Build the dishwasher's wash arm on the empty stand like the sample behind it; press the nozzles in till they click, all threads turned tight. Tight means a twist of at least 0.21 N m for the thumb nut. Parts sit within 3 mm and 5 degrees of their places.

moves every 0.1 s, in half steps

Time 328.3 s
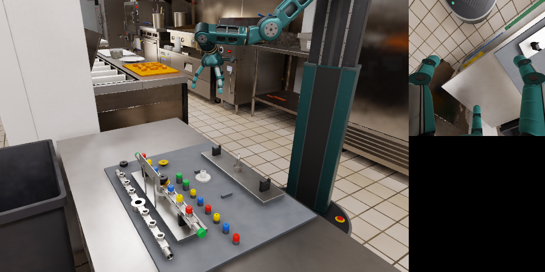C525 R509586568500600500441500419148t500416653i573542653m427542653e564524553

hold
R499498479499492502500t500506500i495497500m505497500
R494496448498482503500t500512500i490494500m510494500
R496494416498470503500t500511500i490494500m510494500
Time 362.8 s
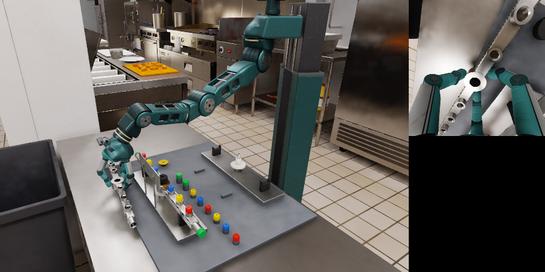C525 R428640454491600496590510543045t500469653i527515653m473515653e497588509

Rt500511495i488493495m513492494
Rt500524489i476486486m525486485
Rt500533484i469482477m532482476
Rt500533484i471483479m528484480
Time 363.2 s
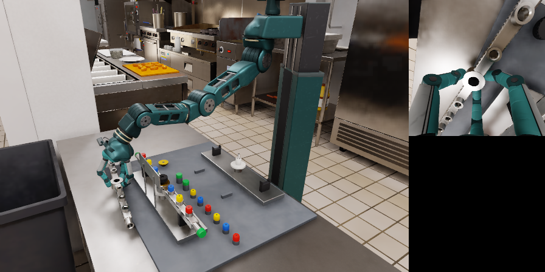C525 R428641454491600496590509543034t500467653i520511651m482511650e498588509

Ri472484480m526485482
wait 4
R500496500
R500494500i473483481m525485483
Ri473483481m525485483
Ri473483481m525485483
R500496500i473483481m524485483
R500496500i474482481m524485483
R500490500i474482480m524485483
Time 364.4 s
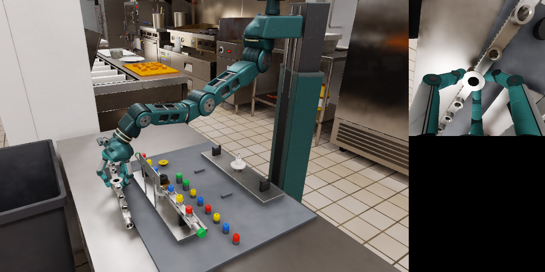C525 R428641454492600496590509543034t500467653i519511651m482510650e497587509

R500478500i474482480m524485483e500482500
R500466500i474482481m524484484e500468500
R501454502t500534483i474482481m524484483e500460500
R501448502i474482481m524484483e500458500
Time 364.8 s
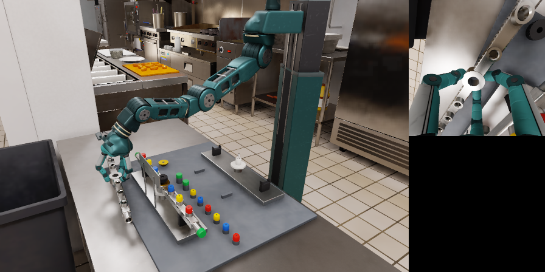C525 R428636454492600496590509543034t500467653i519511650m482510650e497582509

R500444500i474482481m524484483e500456500
R501450502i474481481m524484484e500458500
R501454502i474481481m524484484e500456500
R501452502i474481481m523484484e500454500
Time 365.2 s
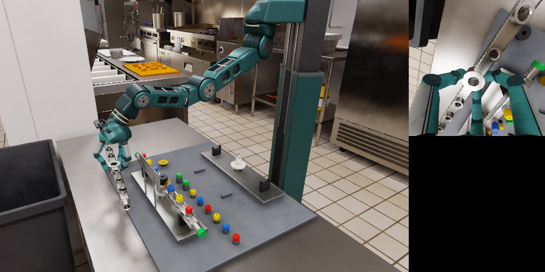C525 R428624454492600496590509543034t500467653i519511651m482510650e497572509

R500450500i475481481m523484484e500454500
R500454500i475481481m523484484e500456500
R500456500i475481481m523484484e500458500
R501456502i475481481m523484484e500460500
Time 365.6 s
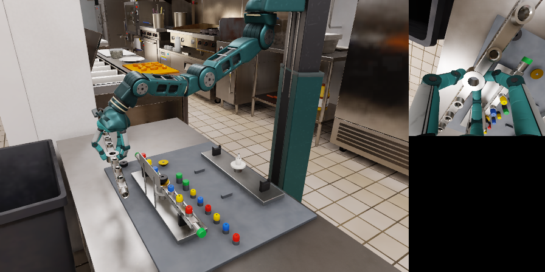C525 R428614454491600496590509543034t500467653i519511650m482510650e497562509

R501452502i475480481m523484484e500458500
R501452502i475480481m523484484e500456500
R500454500i475480481m523484484e500456500
R502456499i475480481m523484484e500458500
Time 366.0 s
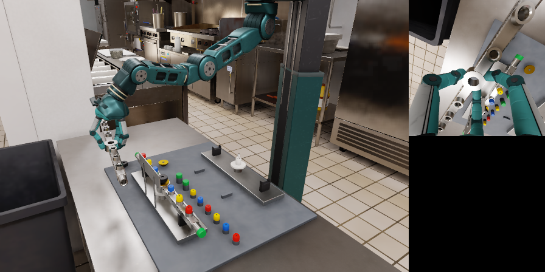C525 R428604454492600496590509543034t500467653i519511650m482510650e497553509

R502456499i475480481m523484484e500458500
R501460502i475480481m522484484e500458500
R501468502i475480481m522484484e500460500
R501480502i475480481m522484485e500474500
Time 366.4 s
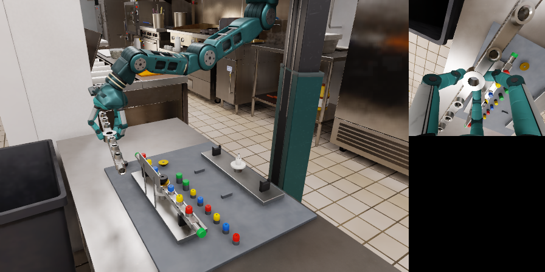C525 R428596454492600496590509543034t500467653i519511650m482510650e497544509

Ri475480481m522484485
Ri476480481m522484485
R500494500i476480481m522484485
Ri476480481m522484485
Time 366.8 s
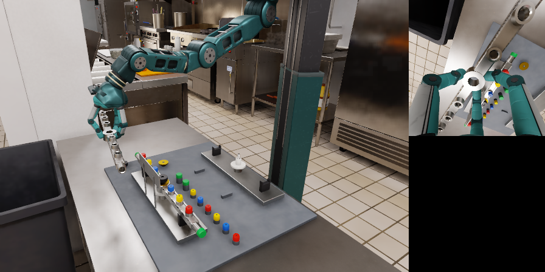C525 R428596454492600496590509543034t500467653i519511650m482510650e497543509

Ri476479481m521484485
R507496503i476479481m521484485
R529498506t500534482i476479481m521484485
R559502510500498500500i476479481m521484485
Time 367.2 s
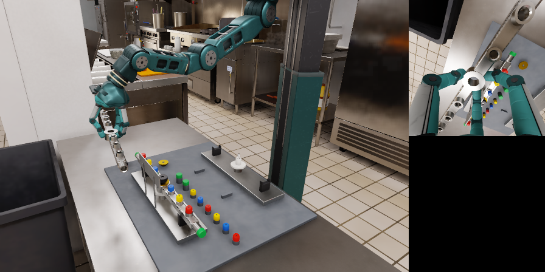C525 R430596455491600496590509543034t500467653i519511650m482510650e499547510

R585506516500496500500i476479481m521484486
R600508520500496500500t500534483i476479481m521484486
R605508521500496500500i476479481m521484486
R604508519500496500500i476479481m520484486
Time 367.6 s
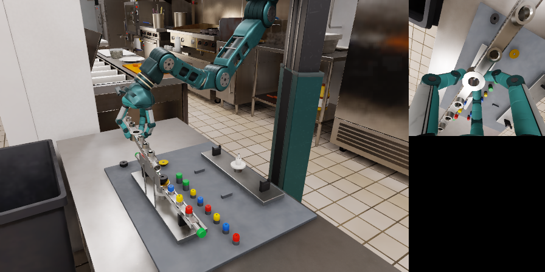C525 R451598458491599495588510546034t500468652i519511650m482510650e513567515

R604510519502496499500i476479481m520484486
R604510519502496499500i476479481m520484486
R605510521i476479481m520484486
R605510521502496499500i476479481m520484486
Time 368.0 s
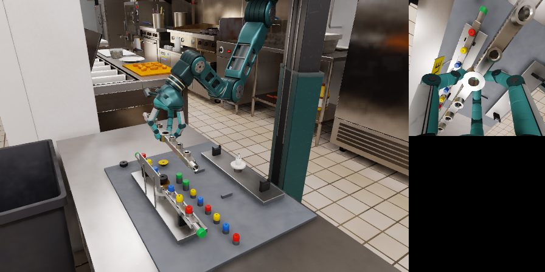C525 R471600462491599495587510548034t500468652i519511650m482510650e526579520

R604508519i476479481m520484486
R603508520500496497500i476479481m520484487
R604510519i476479481m520484487
R604510519500496500500i477478481m519484487
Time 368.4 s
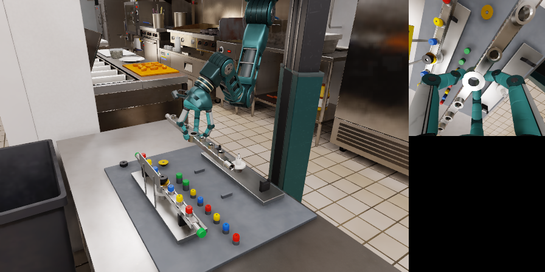C525 R496603467492600495586509551034t500468652i519511650m482510650e539586527

R604510519500496500500i477478481m519484487
R605510521502496499500i477478481m519484487
R604510519502496499500i477478481m519484487
R599514518i477478481m519484487
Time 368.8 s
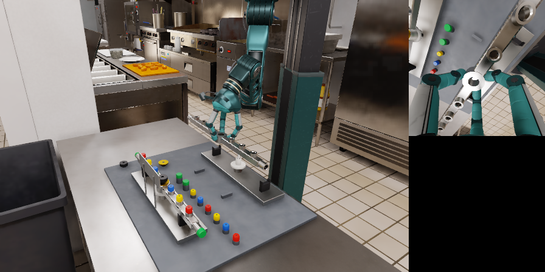C525 R519605471492600495584510553034t500468652i519511650m482510650e550591534

R585532516500498500500i477478481m519484487
R565548513i477478481m519484487
R535546507502498499500i477478481m519484487
R508532501i477478481m518484487
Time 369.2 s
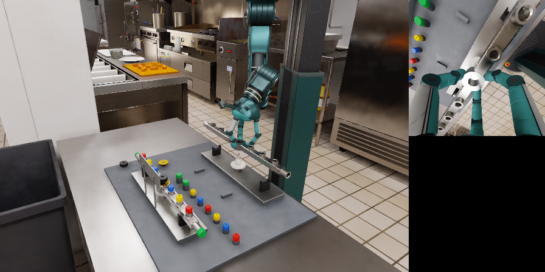C525 R533614474492600495583510554034t500468652i519511650m482510650e555594542

R500514500i477478481m518484487
R500504500i477478482m518484488
Ri477478482m518484488
Ri477478482m518484488
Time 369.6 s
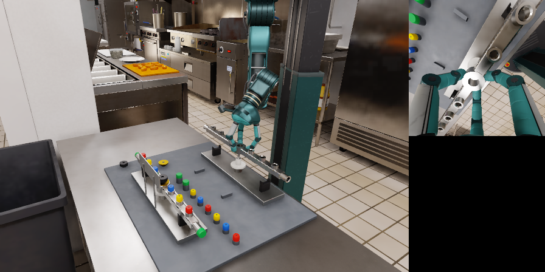C525 R533617474492600495583509555034t500468652i519511650m482510650e555594543

Ri477478481m518484488
Ri477478481m518484488
Ri477477481m518484488
Ri477477481m517484488
Ri477477481m517484488
Ri477477481m517484488
Rt500534482i478477481m517484488
Ri478477481m517484488
Ri478477481m517484488
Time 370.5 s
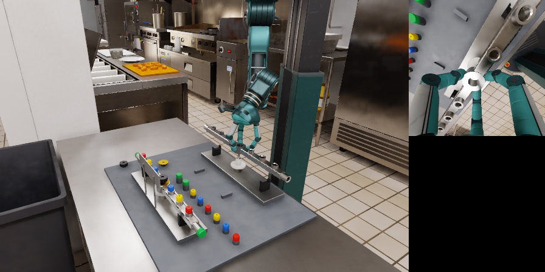C525 R533616474492600495583509555034t500468652i519511650m482510650e555594543

R501498502i478477482m517484489
Ri478477482m517484489
Ri478477481m516484489
Ri478477481m516484489
Ri478477481m516484489
R499504498500500497500i478477481m516484489
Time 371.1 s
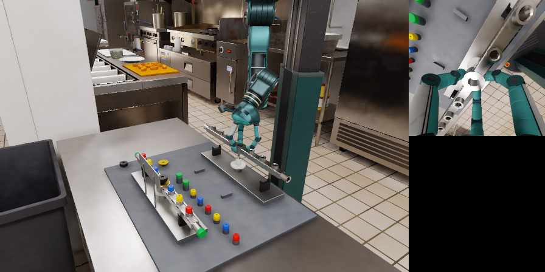C525 R533617474492600495583509555034t500468652i519511650m482510650e555594543

R497516500503502493500i478477481m516484489
R497524500i478477481m516484489
R500528500500500497500i478477481m516484489
R501528502i478476481m516484489
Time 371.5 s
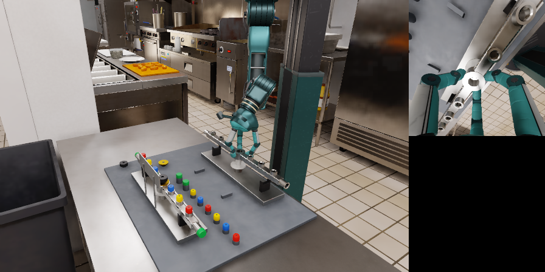C525 R533622474496600497584505554034t500468652i519511650m482510650e555594544

R500524500i478476481m516484489
R500520500i478476481m516484489
R501518502i478476481m515484489
R501518502i478476482m515484490
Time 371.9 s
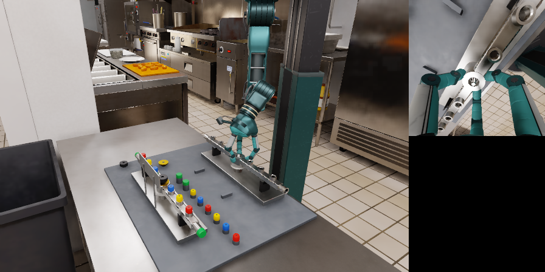C525 R533627474496600496584505554034t500468652i519511650m482510650e555595547

R500516500i478476482m515484490
R500510500i478476482m515484490
Ri478476482m515484490
Ri478476482m515484490
Ri478476481m515484490
R500498500i478476481m515484490
Ri479476481m515484490
Ri479476481m514484490
Ri479476481m514484490
Ri479476481m514484490
R500500500t500520492i486487491m508491495
Rt500502500i499499500m501499500
Rt500499500i501500500m499500500
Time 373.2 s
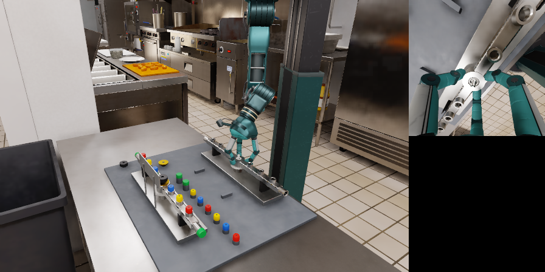C525 R533629474496600496584506554036t500466652i520512651m481511651e555595547

Rt500499500i501501500m499501500
Rt500499500i502501500m498501500
Rt500499500i502501500m498501500
Rt500493500i511506501m489507501
Rt500492500i513508501m485509501
Rt500495500i510506501m489507501
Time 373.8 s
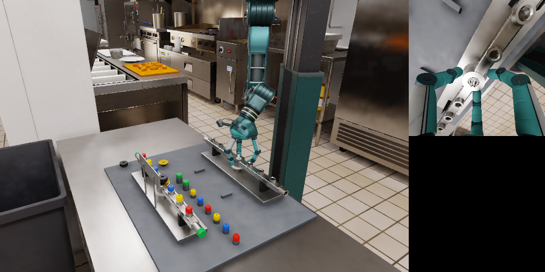C525 R533629474496600496584505554056t500459652i530517652m471517652e555595547

Rt500501500i504502500
R500488500t500503500i501500500m499500500
R500464500t500504500
R490448500500502500500t500502500
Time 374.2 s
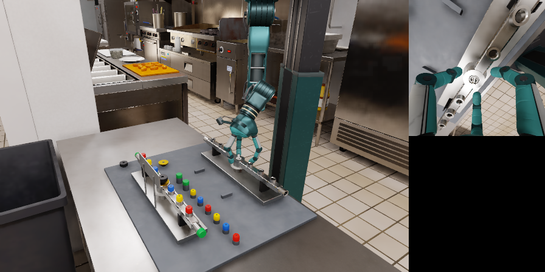C525 R533627474496600496584505554062t500460652i534519652m466519652e555595546

R470448496500508500500
R447466494502512499500
R419496493502518499500
R402516496502522499500
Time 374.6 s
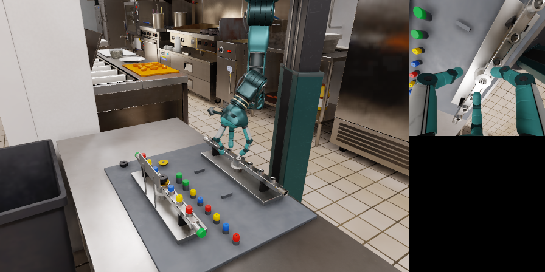C525 R525618473496600497587505548061t500461652i534519652m466519652e551593540

R396520502502522499500
R399520510502520499500
R398520516500522500500
R400520522500522500500
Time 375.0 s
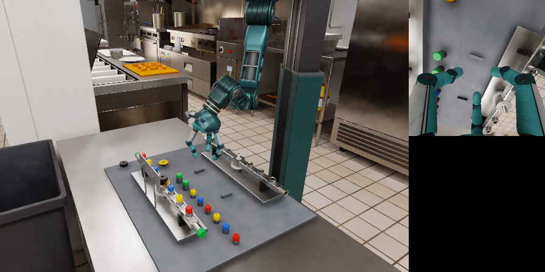C525 R499624475498600499595502531061t500461652i534519652m466519652e543591536

R401520526500522500500
R403520532500522500500
R406518537500520500500
R412516538500518500500
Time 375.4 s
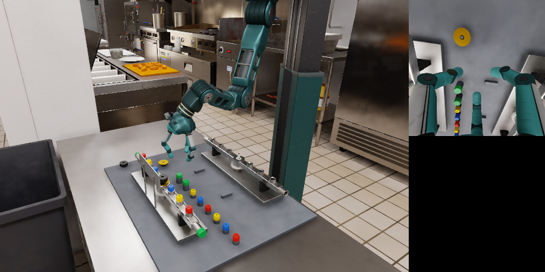C525 R478628481499600499599501515061t500461652i534519652m466519652e534589535

R423514537500518500500
R435512534500516500500
R452508529500510500500
R468506520500506500500
